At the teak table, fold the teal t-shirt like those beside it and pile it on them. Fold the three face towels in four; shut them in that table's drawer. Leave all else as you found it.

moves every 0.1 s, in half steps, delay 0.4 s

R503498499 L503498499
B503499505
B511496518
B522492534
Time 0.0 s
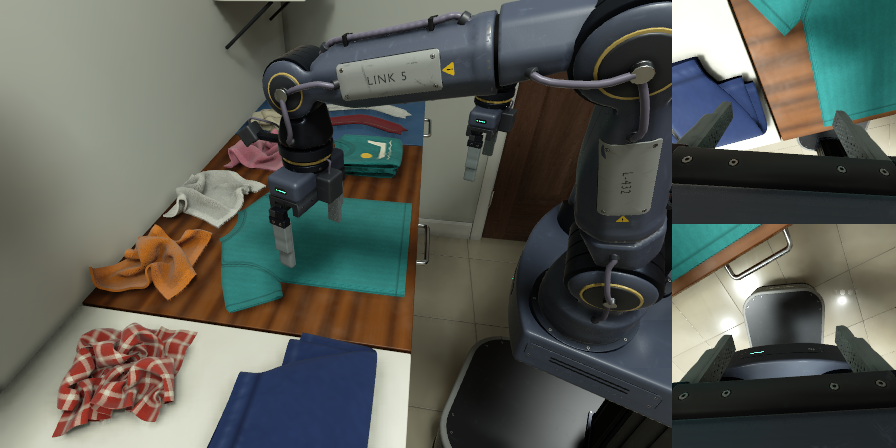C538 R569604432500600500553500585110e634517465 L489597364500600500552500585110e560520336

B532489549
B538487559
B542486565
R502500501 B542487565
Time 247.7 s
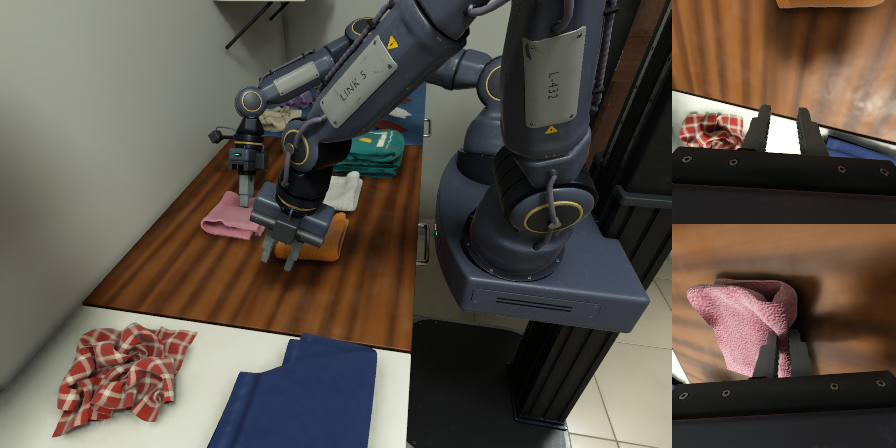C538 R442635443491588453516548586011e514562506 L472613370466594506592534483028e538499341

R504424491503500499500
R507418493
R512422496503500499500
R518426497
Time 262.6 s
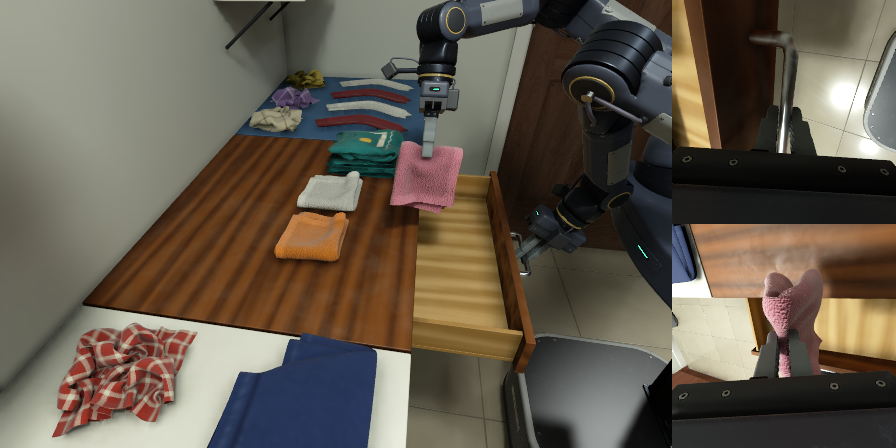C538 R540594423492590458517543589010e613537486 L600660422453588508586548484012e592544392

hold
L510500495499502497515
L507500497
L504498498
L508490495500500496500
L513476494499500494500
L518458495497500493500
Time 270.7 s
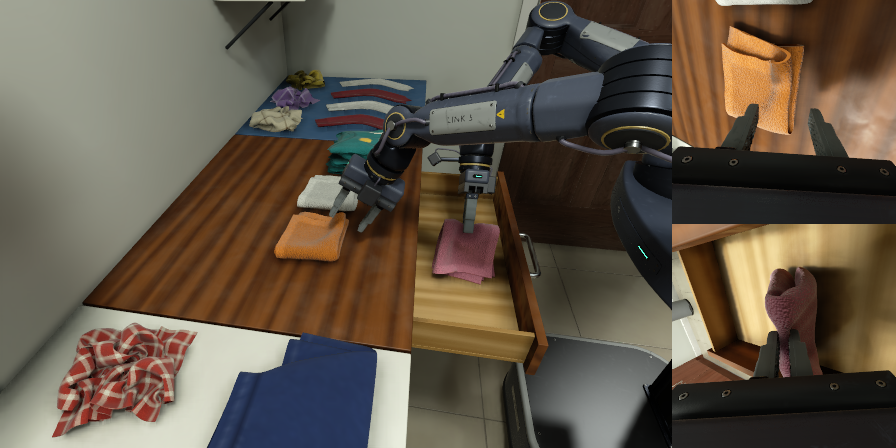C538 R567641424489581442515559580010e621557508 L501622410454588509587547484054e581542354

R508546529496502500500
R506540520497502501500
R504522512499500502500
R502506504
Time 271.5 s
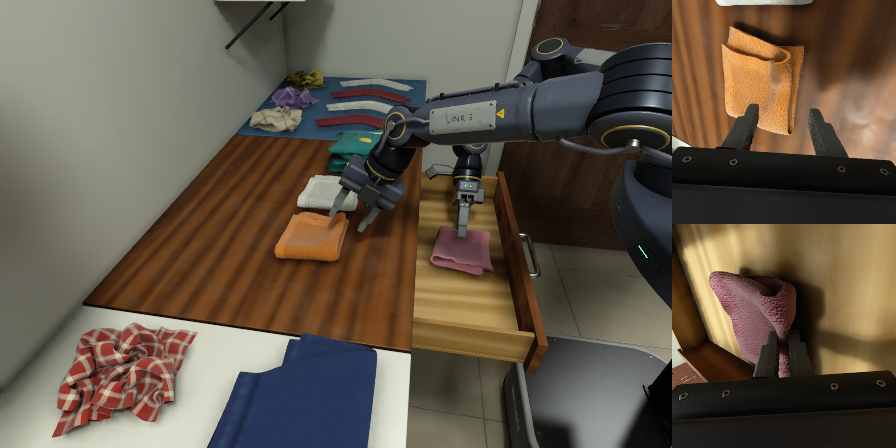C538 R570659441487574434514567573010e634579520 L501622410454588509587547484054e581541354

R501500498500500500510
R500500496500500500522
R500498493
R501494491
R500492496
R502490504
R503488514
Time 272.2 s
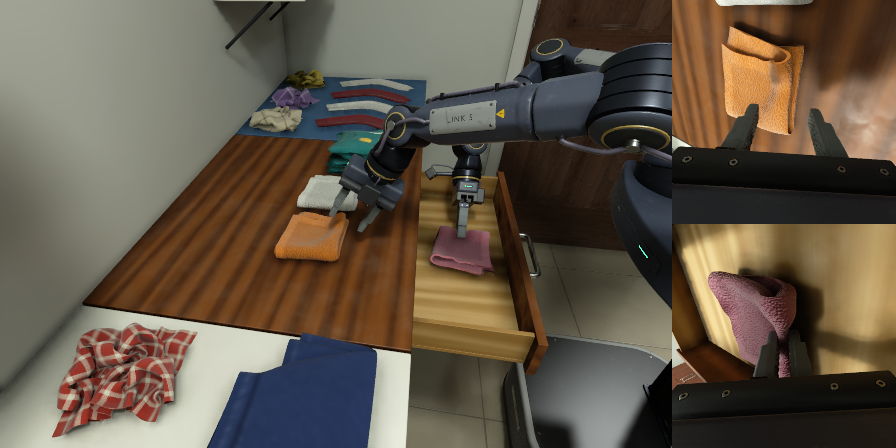C538 R570659441487574434514567573011e634579520 L501622410454588509587547484054e581542354

R505486522
R507480526
R507470526e525494513
R506456523e523484512 Le498508496
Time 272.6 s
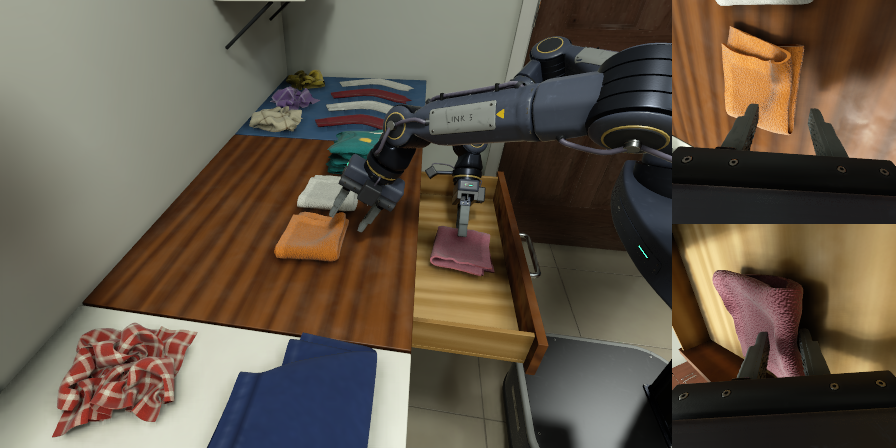C538 R570658441487574434514567573032e634578520 L501622410454588509587547484054e581542354

R506450520e516470508
R503466509
hold
hold
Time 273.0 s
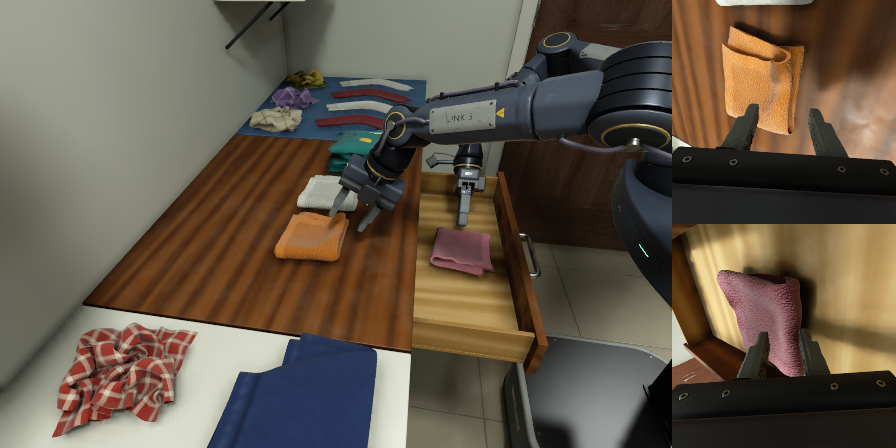C538 R571652447487574434514567573032e638576523 L501622410454588509587547484054e581541354

hold
R502482501505496503500
R502466504509492508503
R501458506512490510500
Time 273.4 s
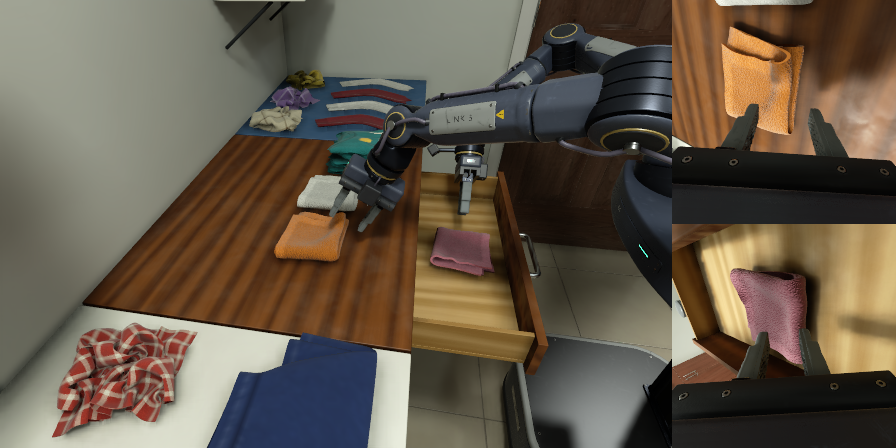C538 R572647449487574434514567573032e641571524 L501622410454588509587547484054e581542354

R500458504515490510504
R498460503517490511500
R496462502516488513504
R497466501516486513500
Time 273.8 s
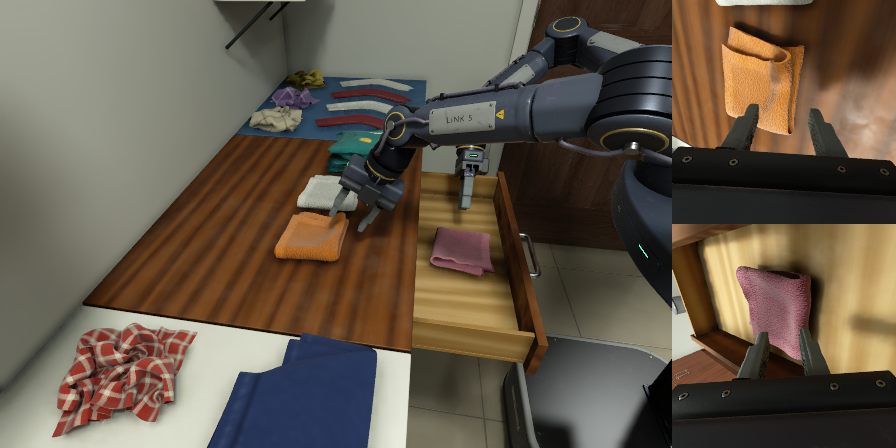C538 R572642450487577437508564576032e641567524 L501622410454588509587547484054e581542354

R496470500517486514500e497472491
R491472499517486514500e493474488
R488472497517484514503
R483472496517484514500
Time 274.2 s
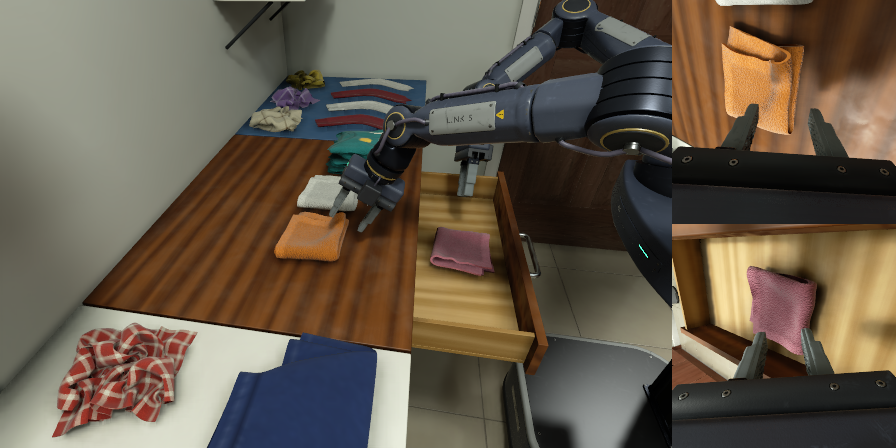C538 R571634451485583446496554584037e641556522 L501622410454588509587547484054e581542354

R483474496519484515500
R481476497519482515500
R479478496518482516503
R478480498518482516500
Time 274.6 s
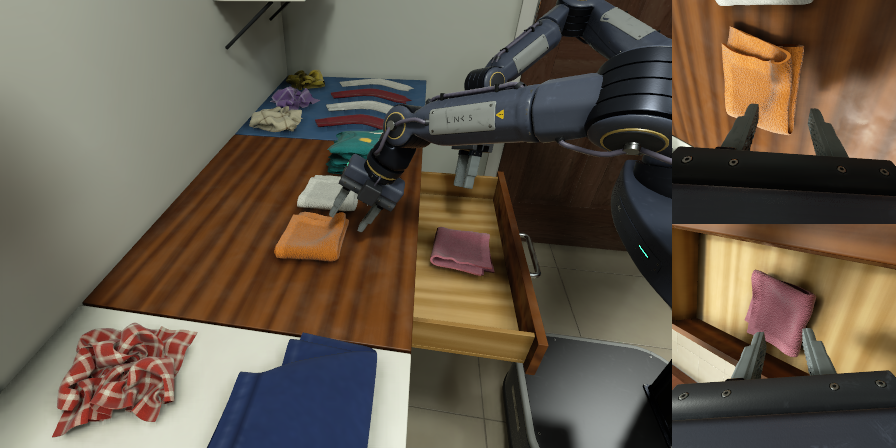C538 R568628450482588455481542589040e640549519 L501622410454588509587547484054e581542354

R478484498521482516500
R473486497521482516500
R472488496519482515503
R472488499521480511500
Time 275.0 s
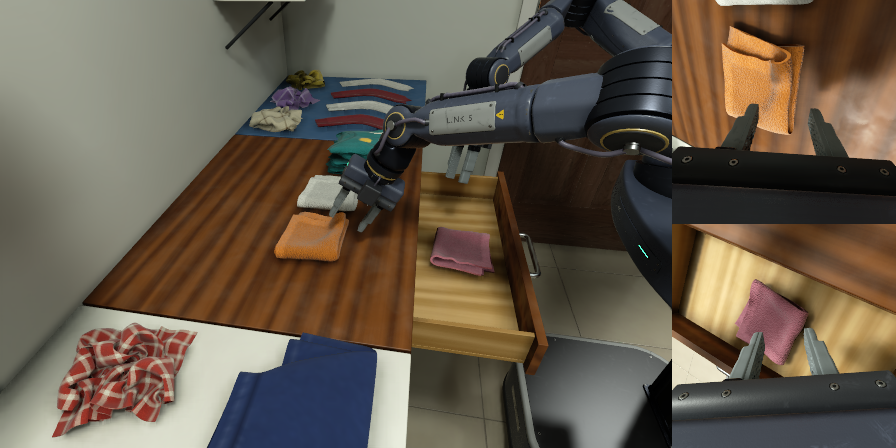C538 R564623450477591465465526590043e637543515 L501622410454588509587547484054e581542354

R472490499522478510500
R468490498521478511500
R465492499520478510503e472508480
R462494499521478509500e471510479
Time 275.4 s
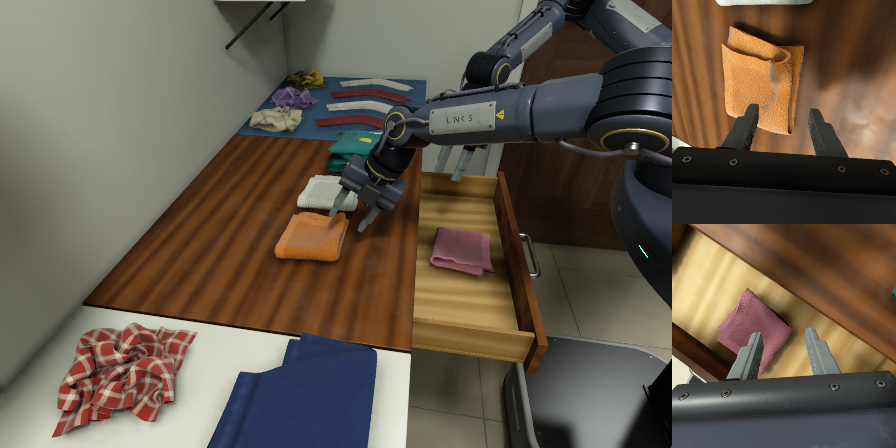C538 R558621450471592475451508587046e633539510 L501622410454588509587547484054e581542354

R460494500521478509500e469510478
R460492500521480511500e472506477
R460494500520480510503
R457496501521480509500
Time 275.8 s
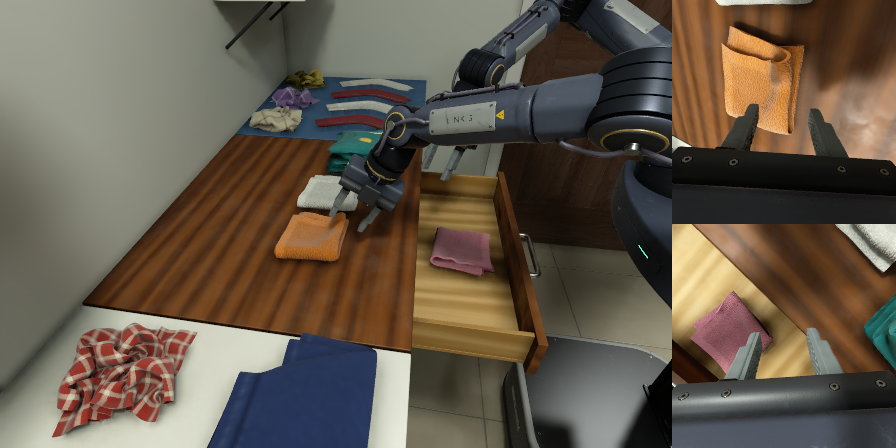C538 R550619450467593485436490577049e628538505 L501622410454588509587547484054e581542354

R457496503521480509500
R458498502518480509500
R457500503517480506500
R456502502517480504500
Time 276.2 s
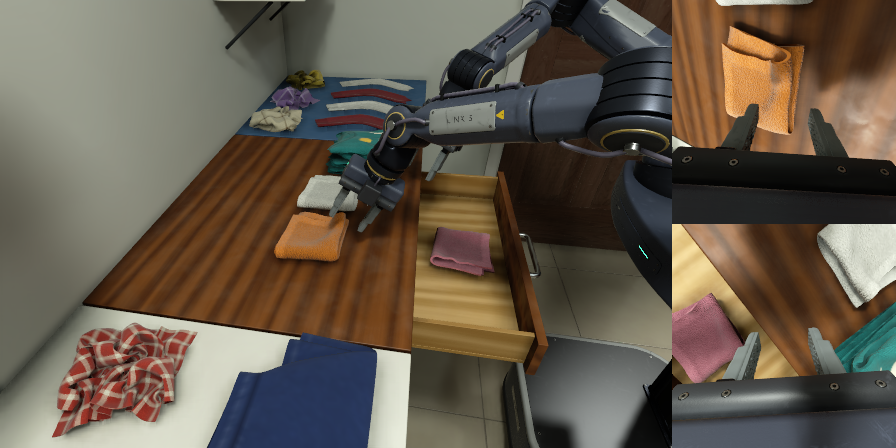C538 R540618450463593494426474563052e622539500 L501622410454588509587547484054e581542354

R455504504517482504500
R453506503517482504500
R453506503514482504500e472530477
R455508504514484504500e474534478
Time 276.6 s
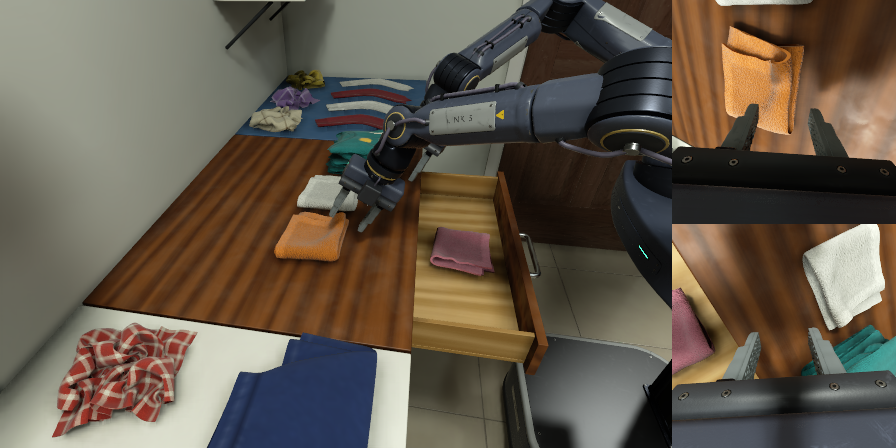C538 R530618451459591500419463546052e616541495 L501622410454588509587547484054e581542354

R456510505514484504503
R459510505512486503500
R463508505511488502500
R479504503506492502500
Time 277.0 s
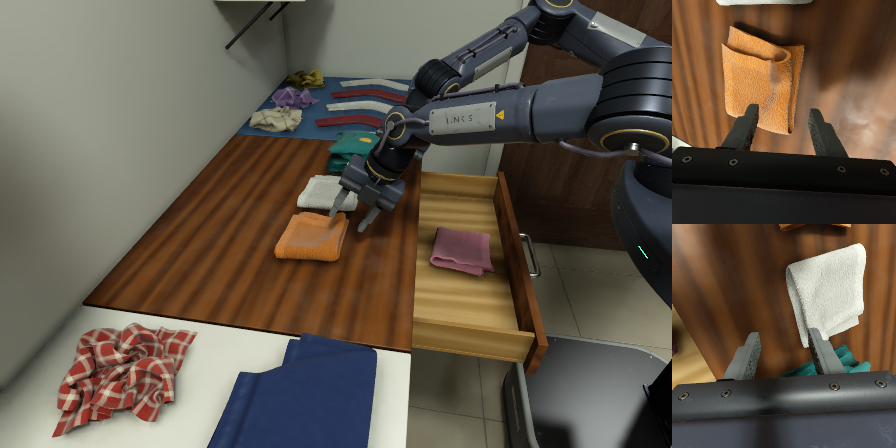C538 R519620452456590505415457530052e610546490 L501622410454588509587547484054e581542354

hold
hold
hold
hold
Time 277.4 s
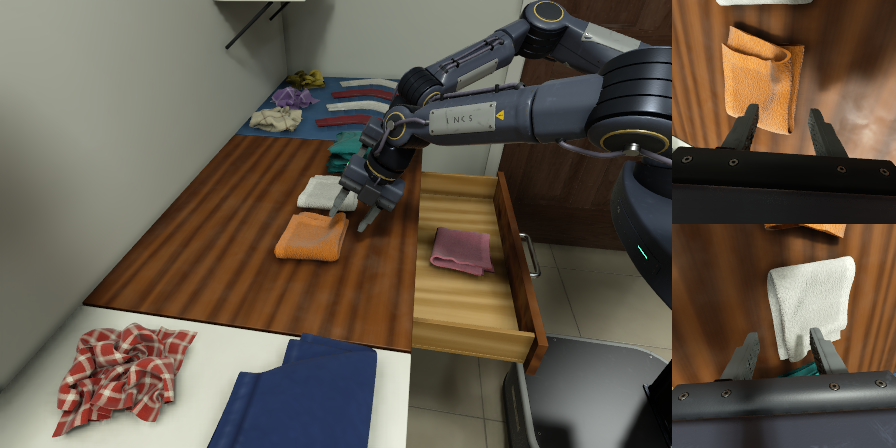C538 R511622453454589508413454517055e605552484 L501622410454588509587547484054e581542354

hold
R487518499 L487520506
R471540498 L474540512
R469556499 L472554510
R477548502 L480548506
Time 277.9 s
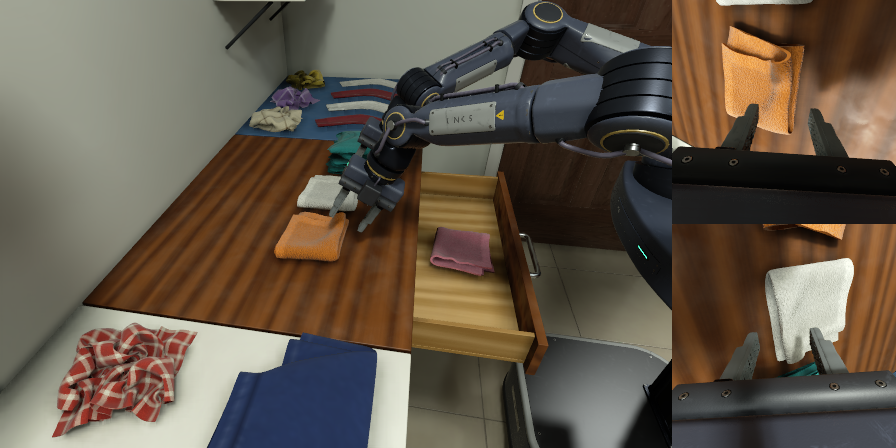C538 R510622453454588508413453516055e605552484 L501622410454588509587547484054e581542354

R490526501 L492528502
R500508500 L498506499
hold
R500504500500500500493 L500502500500500500494
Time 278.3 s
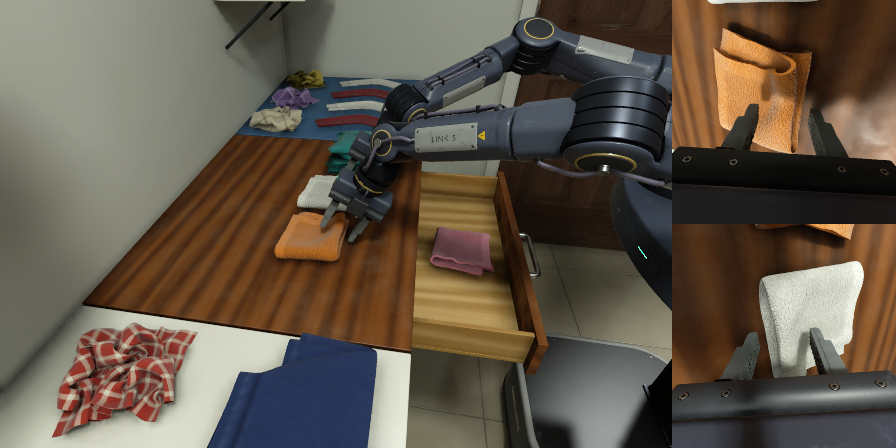C538 R505632453454589508413454517055e601559480 L495631412454589509587546484054e578550358

hold
hold
hold
hold
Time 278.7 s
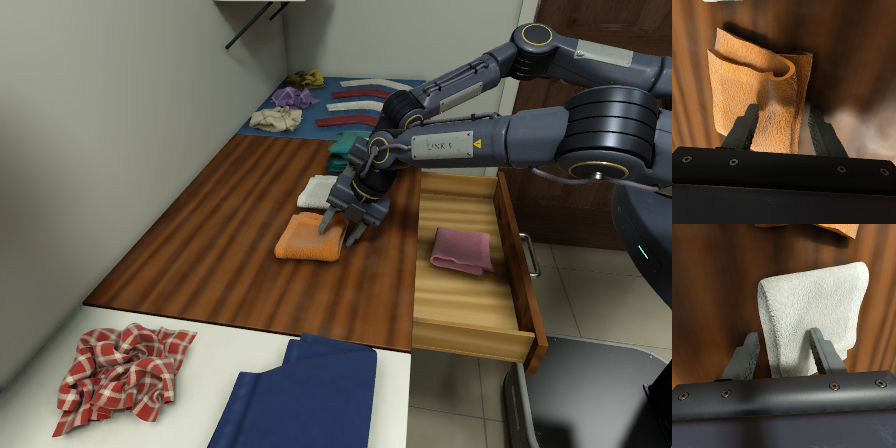C538 R504633453454588508413453516054e600561479 L495633412454589509587546484054e578553359

hold
R502500501502500501493 L501498498501500503493
R499502502 L498500499
R498500499499500502493 L497500501500500500492
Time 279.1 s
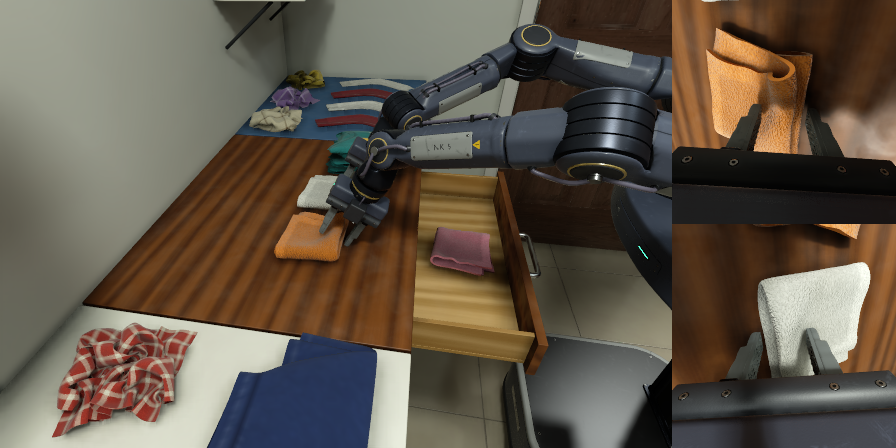C538 R504634453454589508413454516047e600562478 L494634412455589509587546484048e577554359

R496502500 L496500502
R494502501500500500493 L496500502500500500493
R494502501 L497502501
R494500501500500500493 L497502501500500500494
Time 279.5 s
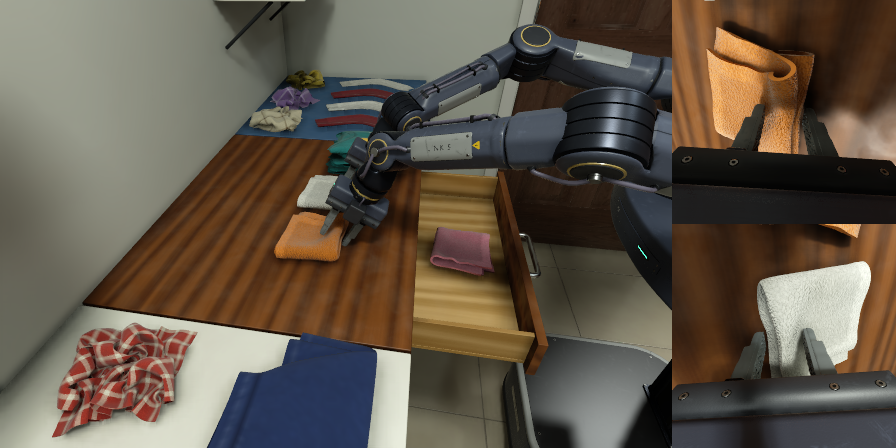C538 R503634453454588509413453516034e600562478 L494634412454588509587547484034e577554359

R494502501 L496502500
R496504500500500500493 L496502500499500502492
R494502501 L497504501
R496504500500500500493 L497504501500500500493
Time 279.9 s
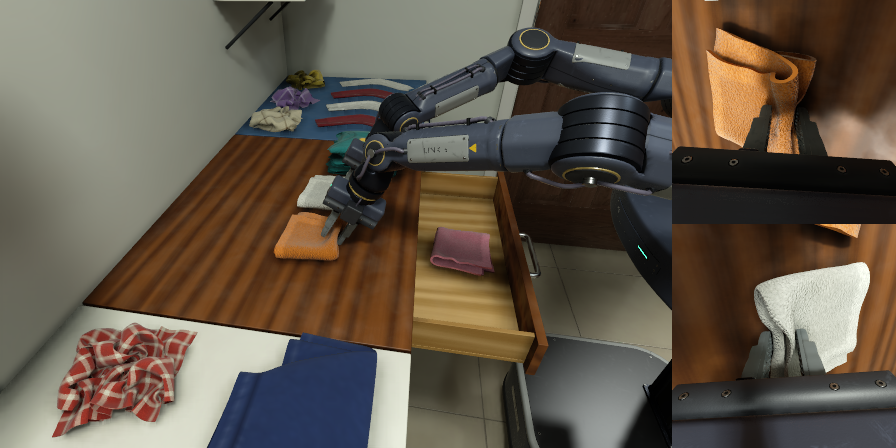C538 R502635453454589508413453516021e599563477 L493635412454589508587546484020e577556360

R494506501500500500493 L496504500500500500493
R496508502500500500495 L496508500500500500495
R497508501500500500495 L497508501500500500495
R499510502500500500495 L499506502500500500495
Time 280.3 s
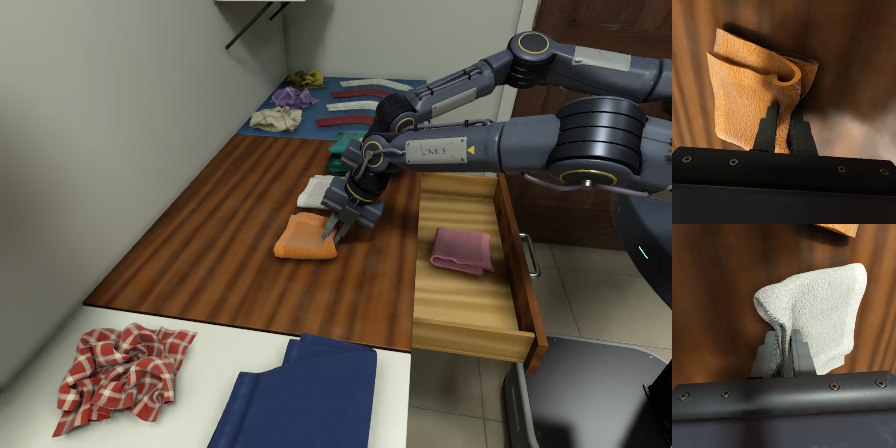C538 R500635454454588508413453516011e599565476 L492635412454588508587547484010e577557362

L500506500
hold
hold
hold
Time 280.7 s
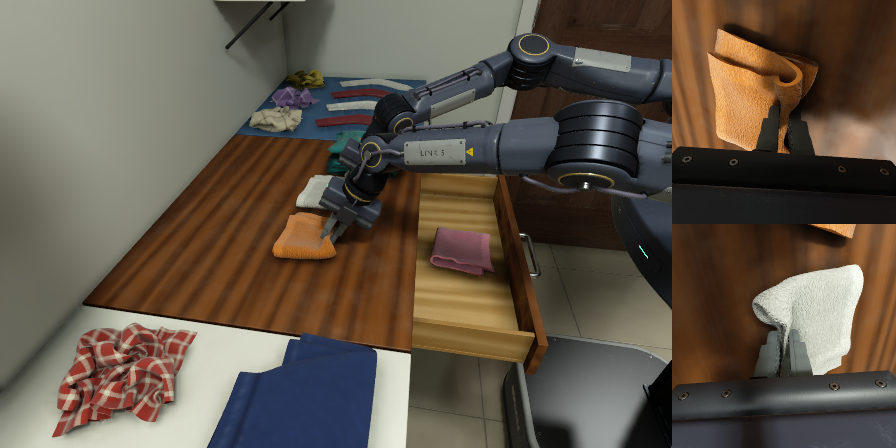C538 R499635453453588508413453516010e598565474 L491635413453588508587547484009e577558362

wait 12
R501500503 L500496500
R499490502 L500486500
R499478502 L498476499
R499466502 L498466499
R497456501e499494497 L497456501
R497456501 L497454501
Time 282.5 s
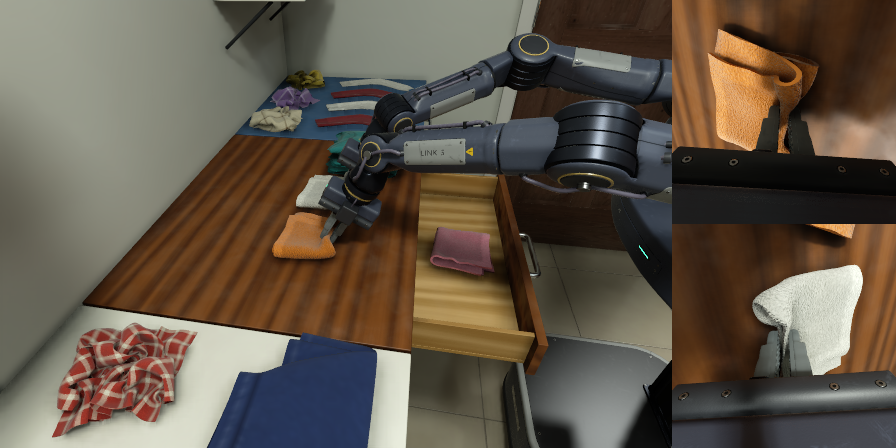C538 R499634454453588508414452516009e598565474 L490635413454588508587547484009e577558362

R499474502 L500472500
R501490498
hold
hold
